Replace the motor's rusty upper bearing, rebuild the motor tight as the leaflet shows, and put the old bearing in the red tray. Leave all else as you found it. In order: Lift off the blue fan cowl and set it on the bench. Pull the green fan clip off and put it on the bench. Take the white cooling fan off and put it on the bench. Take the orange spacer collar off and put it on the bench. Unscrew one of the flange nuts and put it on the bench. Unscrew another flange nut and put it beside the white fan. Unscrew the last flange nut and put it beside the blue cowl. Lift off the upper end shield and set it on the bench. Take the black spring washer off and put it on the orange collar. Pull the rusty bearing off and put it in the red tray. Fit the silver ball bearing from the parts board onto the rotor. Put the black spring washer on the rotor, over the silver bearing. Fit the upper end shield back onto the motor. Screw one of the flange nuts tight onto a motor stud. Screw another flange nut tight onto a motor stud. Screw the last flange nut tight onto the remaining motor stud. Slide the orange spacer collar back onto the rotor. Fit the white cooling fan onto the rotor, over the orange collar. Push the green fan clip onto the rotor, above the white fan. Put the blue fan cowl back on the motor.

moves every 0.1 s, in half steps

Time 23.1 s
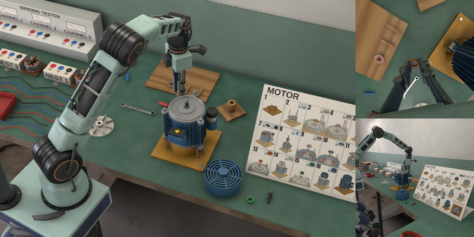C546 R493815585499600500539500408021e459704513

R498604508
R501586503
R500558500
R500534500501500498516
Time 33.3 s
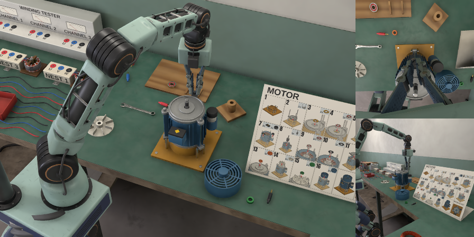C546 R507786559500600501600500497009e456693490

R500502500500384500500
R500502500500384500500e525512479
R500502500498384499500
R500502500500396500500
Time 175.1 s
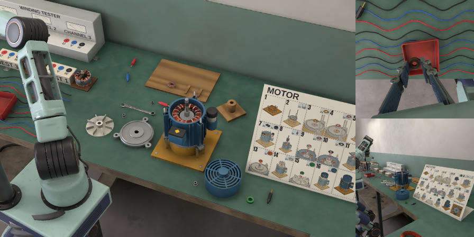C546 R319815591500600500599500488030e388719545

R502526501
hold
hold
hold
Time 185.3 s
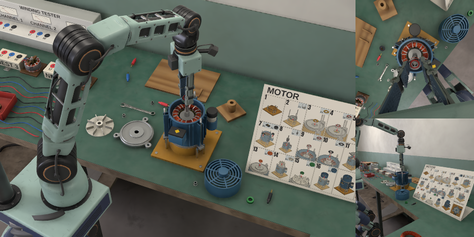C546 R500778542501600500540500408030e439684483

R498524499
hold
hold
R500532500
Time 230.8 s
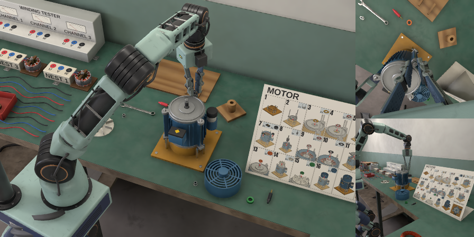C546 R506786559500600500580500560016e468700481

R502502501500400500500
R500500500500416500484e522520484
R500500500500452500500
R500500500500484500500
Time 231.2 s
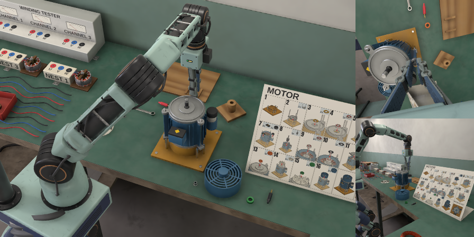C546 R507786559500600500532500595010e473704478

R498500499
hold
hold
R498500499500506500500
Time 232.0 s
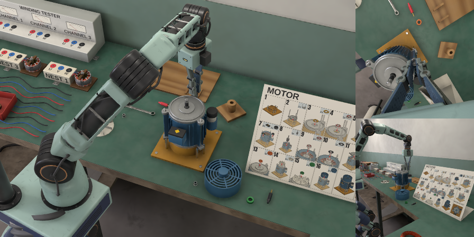C546 R507786559500600501570499571009e469700480

R497500501500616500500
R497500501500618500500
R499500502500616500500
R499500502500616500500e479488518
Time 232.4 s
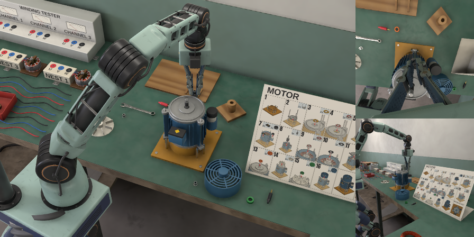C546 R506786559500600501599500490009e462696485

R499500502500616500500
R500500500500618500500
R500500500500618500500
R500500500500618500500
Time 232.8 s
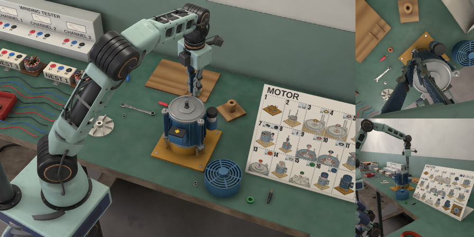C546 R506786559500600500555500417009e457693489

R500500500500618500500e484494514
R500500500500618500500
R500500500500618500500
R500500500500616500500
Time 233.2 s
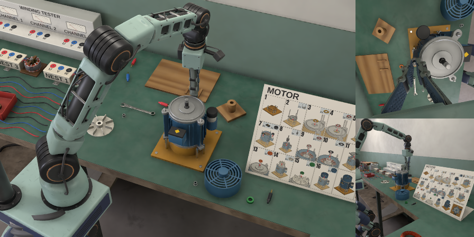C546 R506786559500600501469501405009e454692493

R500500500500616500500
R501500498498614499500e488496510
R501500498498602499500
R499500497500584500510
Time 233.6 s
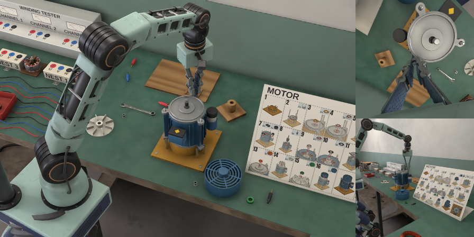C546 R506786559500600501409500459009e451691495

R499500497500550500507
hold
hold
hold
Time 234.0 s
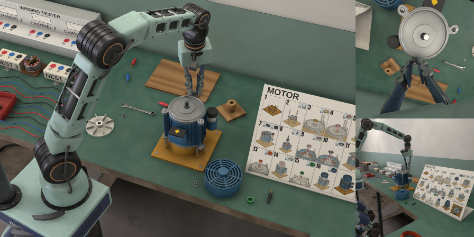C546 R506786558500600501402500480016e450691496

hold
R499500502500466500500
R499500502500428500500
R502502501500404500500
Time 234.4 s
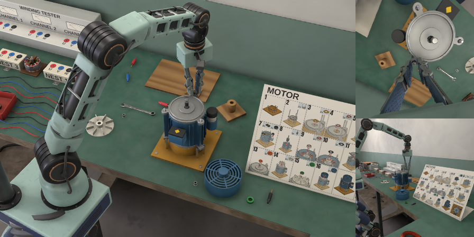C546 R506786559500600501415500447016e450691495

R503502499500390500500e517504484
R501502498500382500500
R501502498500382500500
R500502500500384500500e518508483
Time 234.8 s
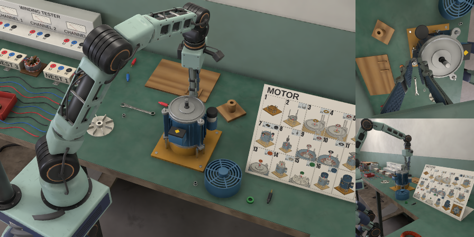C546 R506786559500600500487500401016e454692492

R502502501500384500500
R503502499502384501500
R502502501500384500500
R500502500500382500500e525510479
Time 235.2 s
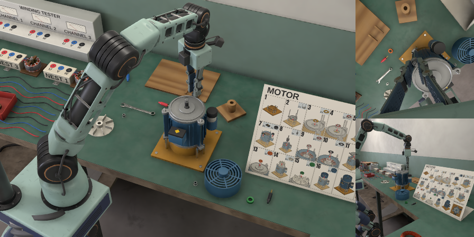C546 R506786559500600500568500427016e458694489

R500502500500382500500
R503500499502382501500
R499500502500384500500
R500500500500384500500e527518478
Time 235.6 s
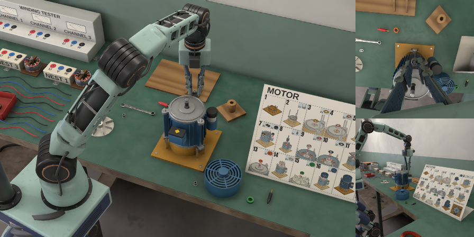C546 R506786559500600500600500508016e463696485

R500500500500382500500
R504500497500382500500
R500502500500386500500e531522480
R499502502500400500500
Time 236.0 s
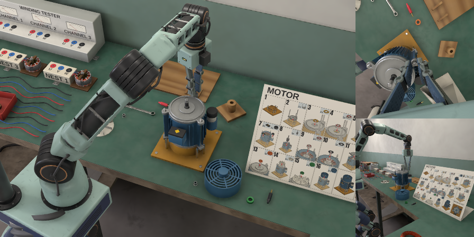C546 R506786559500600500558500581016e470701480

R500502500500418500484
R500502500500452500500
R501502498500484500500
R500500500
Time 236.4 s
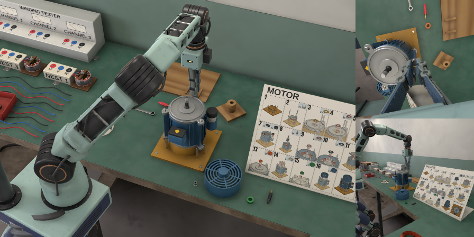C546 R506786559500600501531499595010e473703478

hold
hold
R498500499500506500500
R498500499500534500500
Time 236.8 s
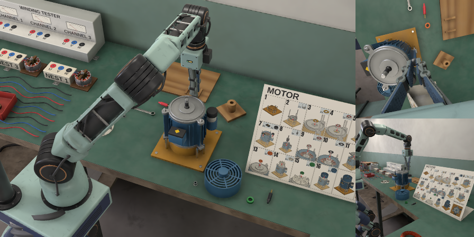C546 R506786559500600501536499593009e472703478

R498500499500568500500e485488510
R498500499500596500500
R498500499500612500500
R498500499500616500500
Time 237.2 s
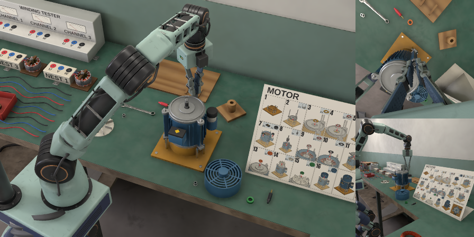C546 R506786559500600501589499545009e467699481

R500500500499618502500e475484521
R500500500500618500500
R500500500500616500500
R500500500500616500500e477488517
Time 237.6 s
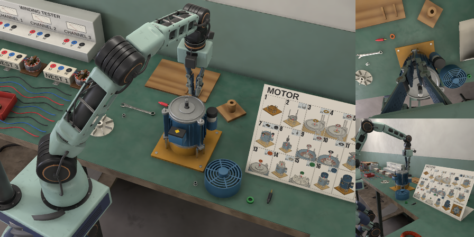C546 R506786559500600501591500458009e461695486

R500500500500618500500
R500500500500616500500
R500498500500616500500
R500498500500616500500e484492514
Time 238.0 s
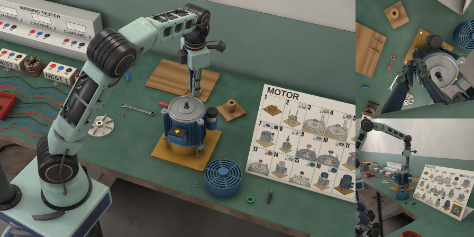C546 R506786559500600501525501403009e456693490

R500498500500616500500
R500498500500618500500
R500498500500618500500
R500498500500618500500
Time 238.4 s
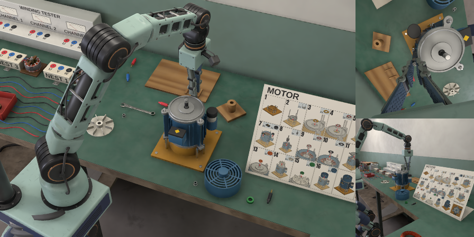C546 R506786559500600501440501420009e453692493

R498498499498616499500e487498511
R498498499498602499500
R498498499500584500510
R498498499500548500507
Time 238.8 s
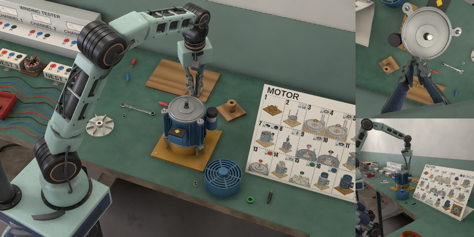C546 R506786559500600501403500477012e450691496

R498498499500516500500
hold
R500502500500494500500
R500502500500464500500
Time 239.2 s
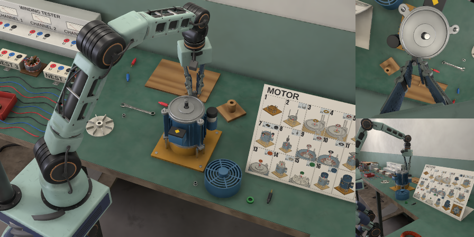C546 R506786559500600501403500475016e450691496

R501502498500432500500
R503502499500404500500
R503502499500390500500e517504484
R500502500500384500500
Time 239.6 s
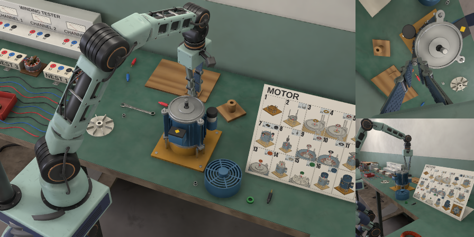C546 R506786559500600500445500417016e452692494

R500502500500382500500
R500502500500382500500e518506483
R502502501500382500500
R503502499500384500500
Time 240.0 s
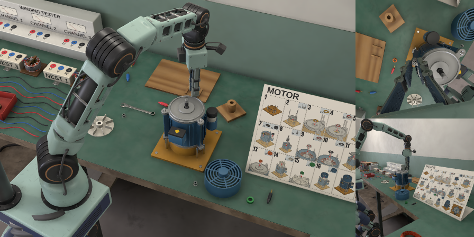C546 R506786559500600500531500405016e456693490

R502502501500384500500e522510480
R500502500500384500500
R501502498500384500500
R500500500500384500500
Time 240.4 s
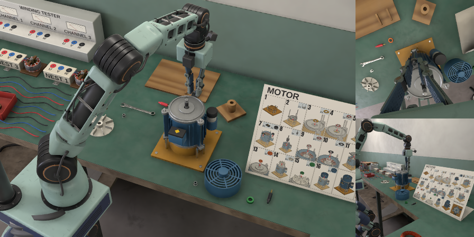C546 R506786558501600500593500464016e460695487

R500500500499382502500e531516480
R500500500499382502500
R500500500500382500500
R500502500500382500500e530522478
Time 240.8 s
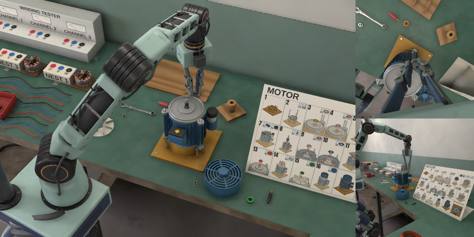C546 R506786559500600500587500550016e466698483

R503502499500386500500
R503502499500398500500
R500502500500416500484
R499502502500450500500
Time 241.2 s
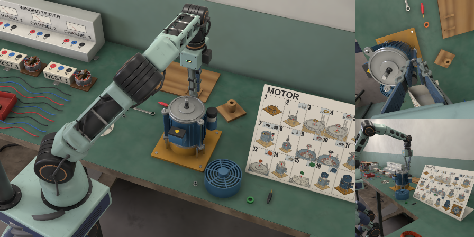C546 R506786559500600500534500594010e472703479

R500502500500484500500
hold
hold
hold
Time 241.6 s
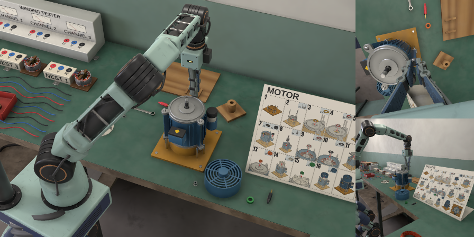C546 R506786559500600500531500595009e472703478

hold
hold
R498500499500536500500e496496503
R498500499500572500500
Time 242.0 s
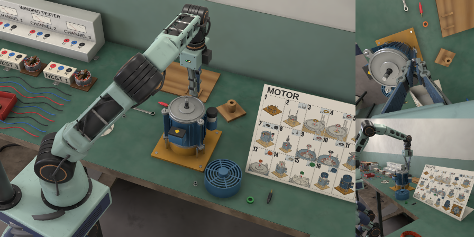C546 R506786559500600500548499588009e472703479

R498500499500596500500
R498500499500610500500
R498500499500614500500
R500500500500618500500e474484520
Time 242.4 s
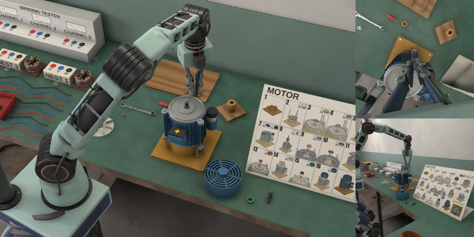C546 R506786559500600500597500524009e466698483

R500500500500620500500
R500500500500618500500
R500500500500616500500
R500500500500618500500e480490516
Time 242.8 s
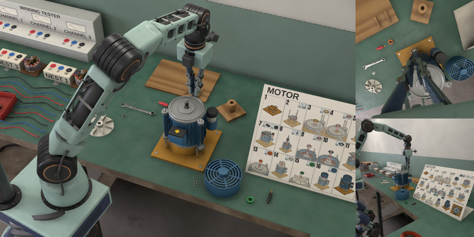C546 R506786559500600501580500439009e460695487

R500500500500616500500
R500498500500618500500
R500498500500616500500
R500498500500616500500
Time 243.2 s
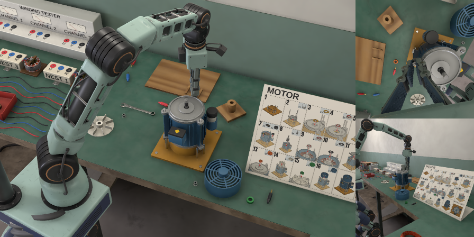C546 R506786559500600501503501400009e455693491

R500498500500618500500e484494512
R500498500500618500500
R498498499500616500500
R498498499498616499500
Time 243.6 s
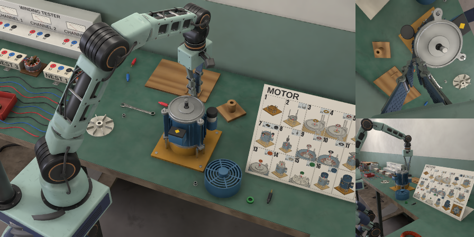C546 R506786559500600501424500435009e452692494

R498498499498602499500e490498510
R498498499500582500510
R498498499500548500507
hold
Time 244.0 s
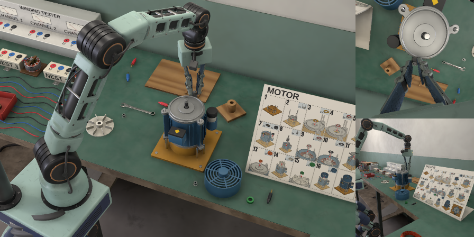C546 R506786559500600500402500480016e450691496

R500502500500502500500
R501502498500494500500
R501500498500466500500
R503502499500434500500
